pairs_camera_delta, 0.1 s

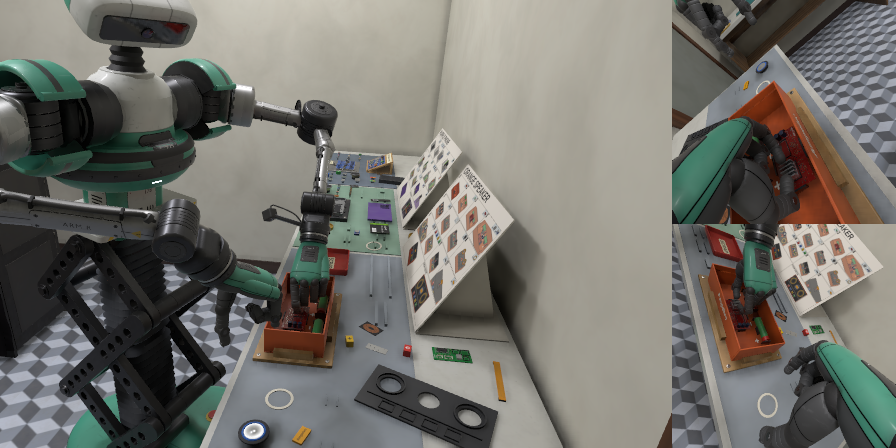R -132 163 703, -5 92 38, 80 -19 57, 47, tips 15 5 124, 15 90 125, 6 43 74, -10 40 66, -21 39 60. L -74 175 945, -6 93 37, 8 -36 93, 7, tips 18 -31 107, 18 -61 109, 6 -45 62, -10 -43 56, -22 -42 51. Base. Camera 1347, 5 -93 -37

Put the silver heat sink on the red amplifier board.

R: position x=+0 y=+0 z=+0 grip=+1 thumb thumb_x=+0 thumb_y=+0 thumb_z=+0 index index_x=+0 index_y=+0 index_z=+0 middle middle_x=+0 middle_y=+0 middle_z=-1 ring ring_x=+0 ring_y=+0 ring_z=+0 little little_x=+0 little_y=+0 little_z=+0 | L: position x=+0 y=+2 z=+1 rotation rx=+0.1 ry=-0.1 rz=-0.3 grip=-7 thumb thumb_x=+1 thumb_y=-6 thumb_z=-2 index index_x=+1 index_y=+6 index_z=-3 middle middle_x=+0 middle_y=+1 middle_z=+1 ring ring_x=+0 ring_y=+0 ring_z=+0 little little_x=+0 little_y=+0 little_z=+0 | base forward=+0 left=+0 turn_left=+0.0
